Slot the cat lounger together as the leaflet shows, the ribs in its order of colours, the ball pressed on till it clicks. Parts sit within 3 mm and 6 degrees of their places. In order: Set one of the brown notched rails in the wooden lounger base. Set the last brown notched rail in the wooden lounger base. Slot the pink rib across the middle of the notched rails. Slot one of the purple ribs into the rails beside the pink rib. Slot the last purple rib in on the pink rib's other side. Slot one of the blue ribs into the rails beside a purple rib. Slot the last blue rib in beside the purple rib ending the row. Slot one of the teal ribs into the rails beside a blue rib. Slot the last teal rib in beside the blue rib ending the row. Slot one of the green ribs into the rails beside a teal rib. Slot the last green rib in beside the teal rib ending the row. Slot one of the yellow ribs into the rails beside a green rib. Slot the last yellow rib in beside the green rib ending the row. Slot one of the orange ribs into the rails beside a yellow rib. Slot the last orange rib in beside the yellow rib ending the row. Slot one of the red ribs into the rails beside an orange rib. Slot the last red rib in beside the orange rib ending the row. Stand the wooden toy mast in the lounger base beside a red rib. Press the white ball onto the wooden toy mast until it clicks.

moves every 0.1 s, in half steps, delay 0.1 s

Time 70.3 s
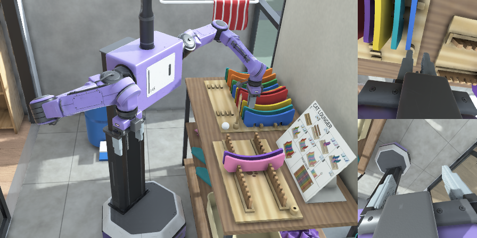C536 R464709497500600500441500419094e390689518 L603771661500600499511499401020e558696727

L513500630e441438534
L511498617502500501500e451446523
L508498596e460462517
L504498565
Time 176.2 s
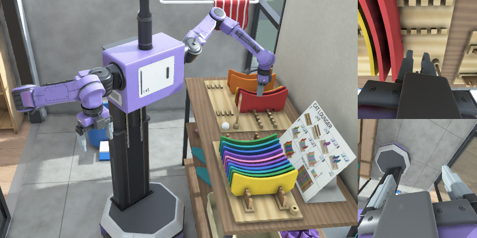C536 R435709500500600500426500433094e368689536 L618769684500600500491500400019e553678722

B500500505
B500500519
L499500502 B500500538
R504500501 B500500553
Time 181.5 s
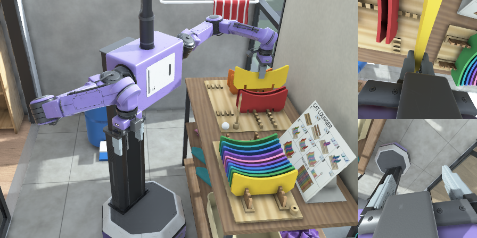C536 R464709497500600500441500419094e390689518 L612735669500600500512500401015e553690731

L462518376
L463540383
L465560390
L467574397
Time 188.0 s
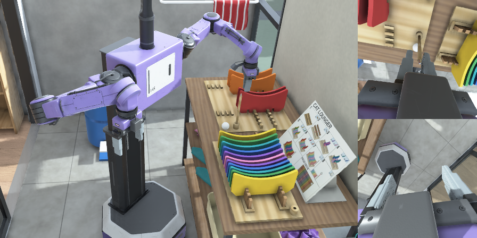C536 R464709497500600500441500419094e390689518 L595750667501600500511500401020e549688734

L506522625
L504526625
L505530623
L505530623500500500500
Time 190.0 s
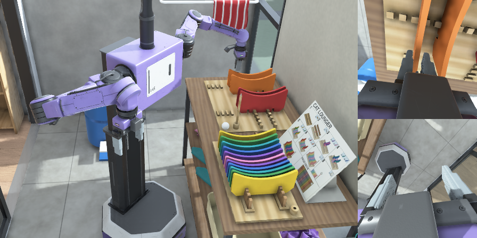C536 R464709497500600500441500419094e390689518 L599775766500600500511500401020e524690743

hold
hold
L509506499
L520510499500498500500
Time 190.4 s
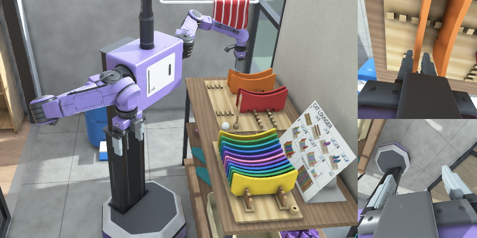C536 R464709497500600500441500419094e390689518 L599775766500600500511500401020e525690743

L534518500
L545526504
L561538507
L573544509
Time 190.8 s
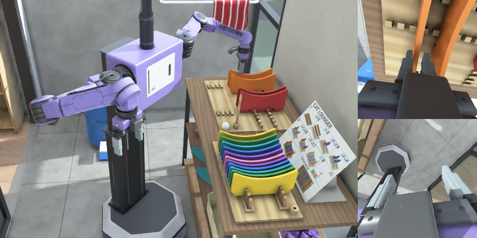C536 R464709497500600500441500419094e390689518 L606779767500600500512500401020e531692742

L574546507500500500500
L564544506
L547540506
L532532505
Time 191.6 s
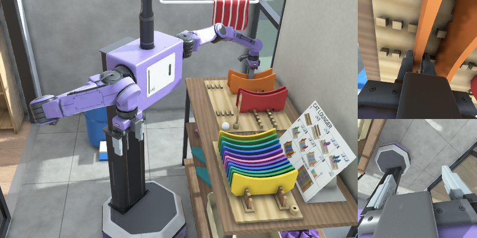C536 R464709497500600500441500419094e390689518 L621791768500600499512500401020e557700728

L500500500500500500486
hold
hold
hold
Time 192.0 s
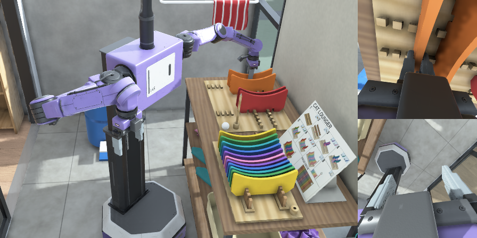C536 R464709497500600500441500419094e390689518 L621791768500600499512499401015e557701728

L500496500
L498472499
L499442497
L498406499
L498382499
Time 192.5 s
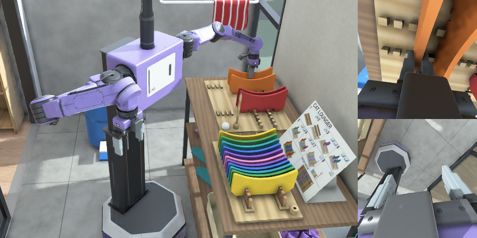C536 R464709497500600500441500419094e390689518 L621787768500600499512500401015e553699731

L498370493
L497372480
L491392448
L483414417
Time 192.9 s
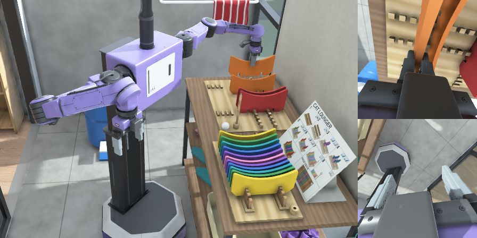C536 R464709497500600500441500419094e390689518 L621764767500600500512500401015e544696737

L477434392
L475444380
L476454372
L476462370
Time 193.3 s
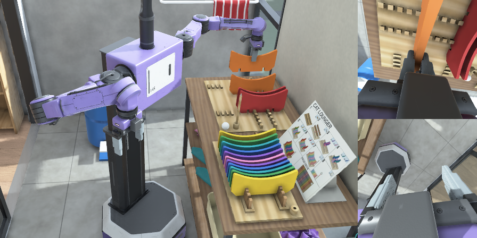C536 R464709497500600500441500419094e390689518 L618751750501600501512500401015e534693741

L476468370
L474472370
L473472367
L473472367
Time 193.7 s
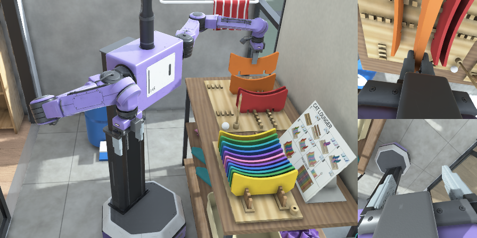C536 R464709497500600500441500419094e390689518 L614744728501600501512500401015e530691742

L473472367
L473474369
L473474367
L474472370
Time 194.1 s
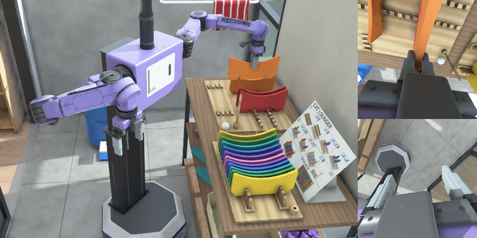C536 R464709497500600500441500419094e390689518 L609738704501600500512500401015e533689741

L474472370
L474472370
L474472370
L474476372
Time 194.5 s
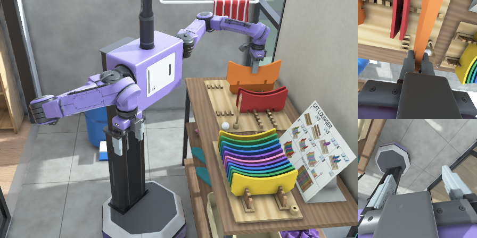C536 R464709497500600500441500419094e390689518 L605733681500600500512500401015e543689737

L476494372
L474518376
L478548384
L478570394
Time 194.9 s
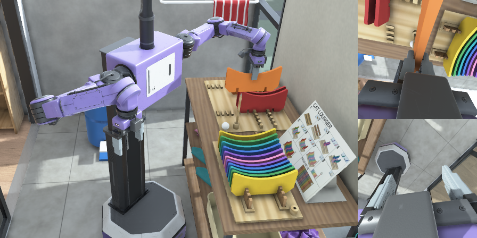C536 R464709497500600500441500419094e390689518 L600732658500600500512500401015e557692728

L480586401
L481590404
L483592407
L483592407e542550430
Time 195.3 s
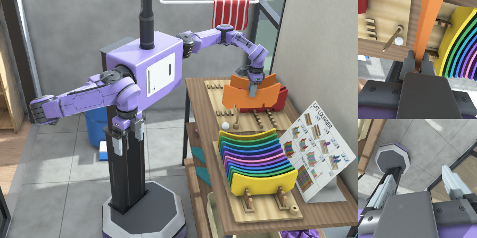C536 R464709497500600500441500419094e390689518 L596745639500600500512500401015e568698717

L483592407e537556426
L482590408
L485576422
L489560441
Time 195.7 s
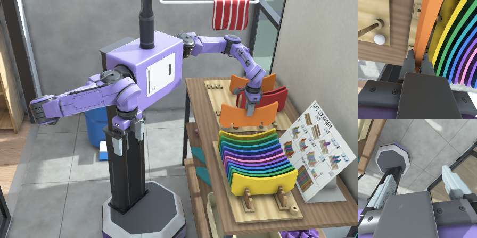C536 R464709497500600500441500419094e390689518 L593762622499600500512500401015e575707704

L495534466
L498516487501502498500
hold
L499500502
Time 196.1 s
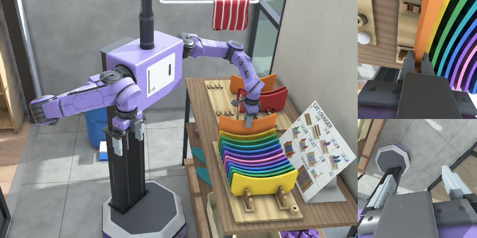C536 R464709497500600500441500419094e390689518 L592770613500600500512500401015e577712696

hold
L500500500
L499508502497500501500
L499516504496500501500
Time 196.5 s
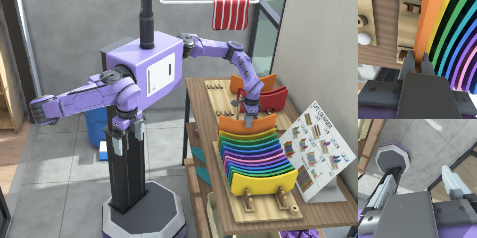C536 R464709497500600500441500419094e390689518 L592770614500600500511500401015e577712696

L499526504496500501500
L501530503
L501534503e494518504
L501532504
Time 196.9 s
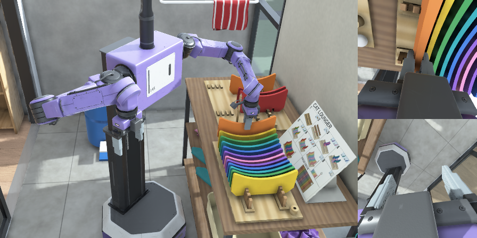C536 R464709497500600500441500419094e390689518 L591774614500600498511498401015e576713697

L499528502
L501520498
L499514496
L500508494
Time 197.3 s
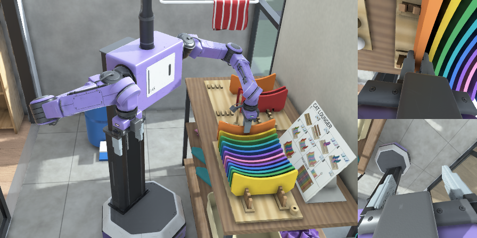C536 R464709497500600500441500419094e390689518 L591779614500600498511498401015e576715697

L501506498
L499504502
L500504506
L500504506
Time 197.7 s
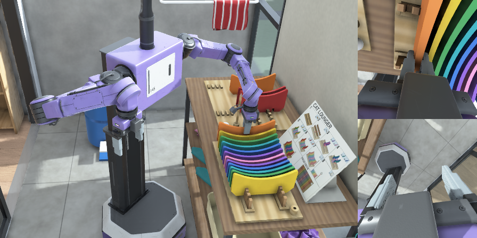C536 R464709497500600500441500419094e390689518 L591780614500600498511498401015e576716697

L499508504
L500512500
L500520500
L501524498
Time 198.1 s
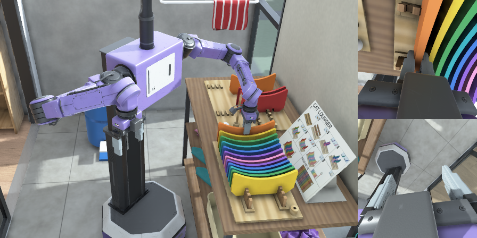C536 R464709497500600500441500419094e390689518 L591781614500600498511498401015e576716697

L500526500
L500524500
hold
L500504500
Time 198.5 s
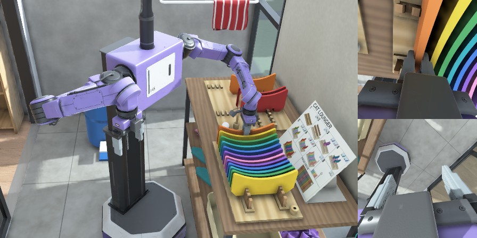C536 R464709497500600500441500419094e390689518 L591785614500600498511498401015e576717697

hold
hold
L500504500500500500510
L500504500500500500505
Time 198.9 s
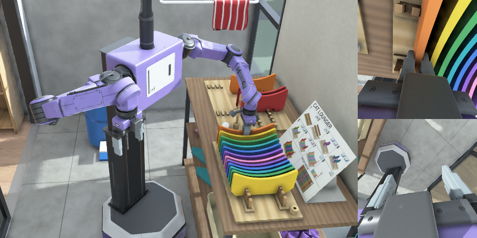C536 R464709497500600500441500419094e390689518 L591785614500600498511498401015e576717696

hold
hold
L500484500
L500458500e501492504
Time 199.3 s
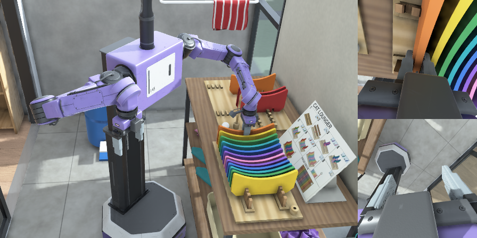C536 R464709497500600500441500419094e390689518 L591786614500600498511498401020e576717696

L501426503
L501400504
L501392522
L501398549e489456547
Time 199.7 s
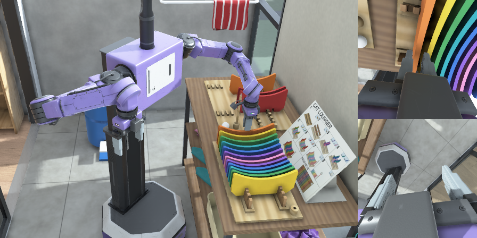C536 R464709497500600500441500419094e390689518 L592772614500600498511498401020e576713698

L505416580
L508434603
L509450616
L507458622
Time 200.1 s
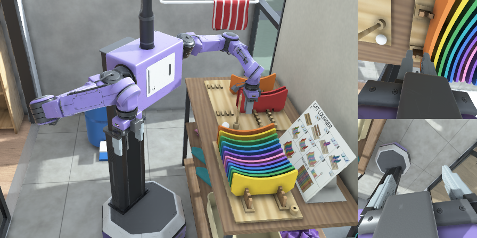C536 R464709497500600500441500419094e390689518 L593757629501600498511498401020e572705709

L507464622
L507468624
L509476624
L508488626
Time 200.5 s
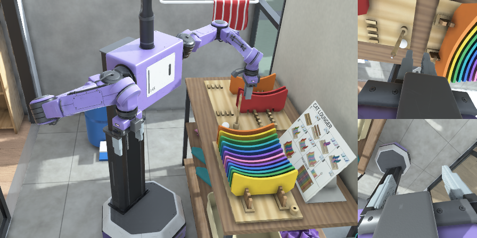C536 R464709497500600500441500419094e390689518 L594751651501600498511498401020e559695726

L510502627
L510514627e412458543
L509522624
L509528624
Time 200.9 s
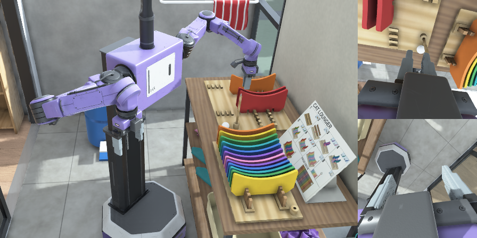C536 R464709497500600500441500419094e390689518 L596751674500600498511497401020e543687737

L509532622502498501500
L509536622
L507538622
L507538622
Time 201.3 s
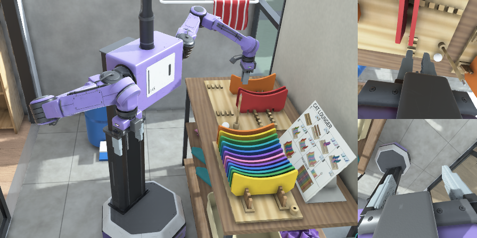C536 R464709497500600500441500419094e390689518 L597757696500600498512498401020e530683741

L508536620503500499500
L508536620
L508538620
L510538620
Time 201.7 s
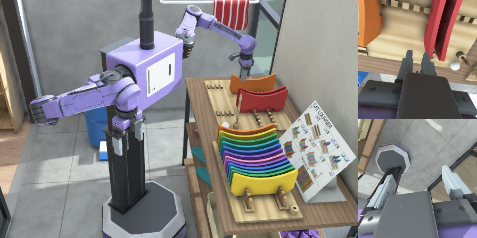C536 R464709497500600500441500419094e390689518 L599764718500600499512499401020e523683743

L509540618
L509542618502500501500
L506540606
L506532585
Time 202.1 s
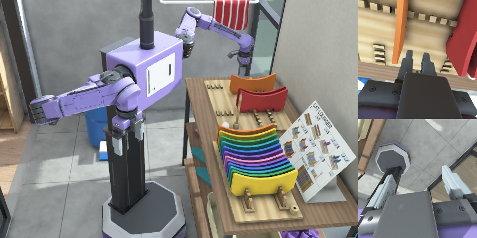C536 R464709497500600500441500419094e390689518 L600772740499600499512499401020e522686743

L505520557
hold
L501502509
hold
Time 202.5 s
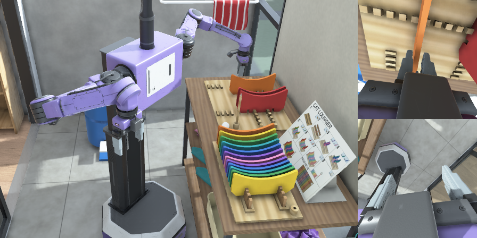C536 R464709497500600500441500419094e390689518 L601775749499600499512499401020e524688743

hold
hold
L509506499
L519510500503500499500
L533518501
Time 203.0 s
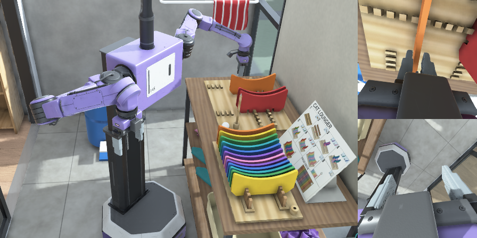C536 R464709497500600500441500419094e390689518 L601775749500600499512499401020e524688743

L545524504
L564534506
L576544508
L576546508
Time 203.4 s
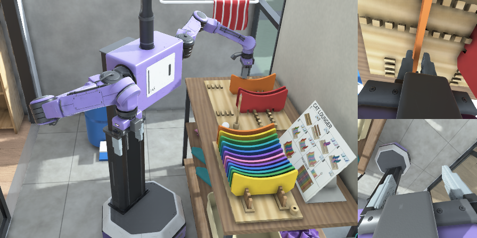C536 R464709497500600500441500419094e390689518 L609780750500600500512500401020e533691741

L563544508
L547540506
L530534504
L516522504
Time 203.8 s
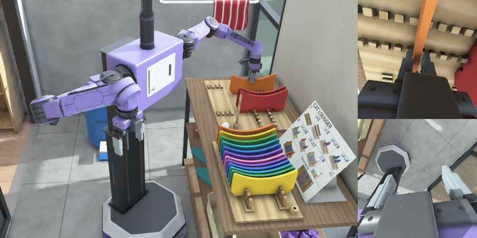C536 R464709497500600500441500419094e390689518 L621788751500600500512500401020e547696735

hold
hold
hold
hold
L500500500500500500486
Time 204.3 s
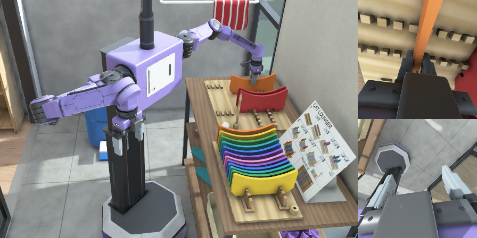C536 R464709497500600500441500419094e390689518 L623791752500600500512500401020e551697733

hold
hold
hold
L498496499
L498472499
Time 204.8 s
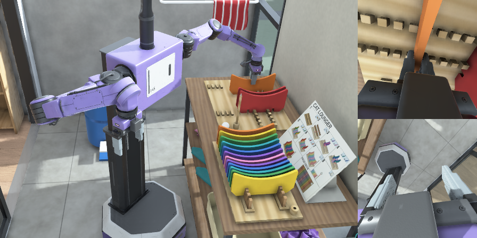C536 R464709497500600500441500419094e390689518 L623791752500600501512500401015e551697733

L499442497
L499406496
L497386486
L491386461500502500500
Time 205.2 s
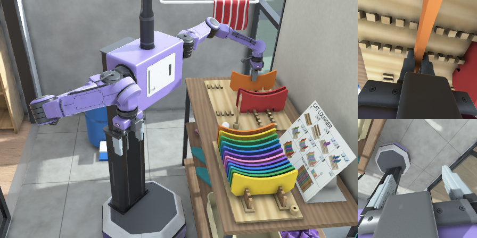C536 R464709497500600500441500419094e390689518 L623782751500600500512500401015e546696735

L483400430
L479418403500504500500
L475432391
L474440384497504501500
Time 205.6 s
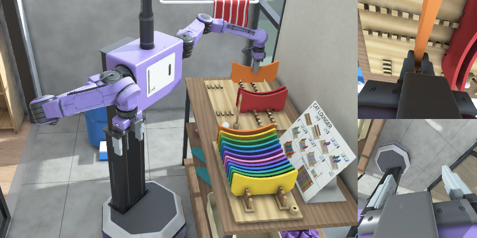C536 R464709497500600500441500419094e390689518 L621763741501600501511501401015e538692739

L472442382497504501500
L473444380497504501500
L473444380499504502500
L472446377499504502500
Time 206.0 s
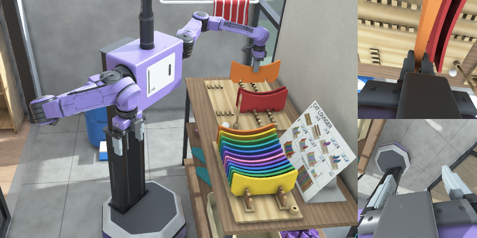C536 R464709497500600500441500419094e390689518 L616752720501600501509501400015e534690741

L472448377499506502500
L472452377
L472454377497504501500
L471456375497504501500
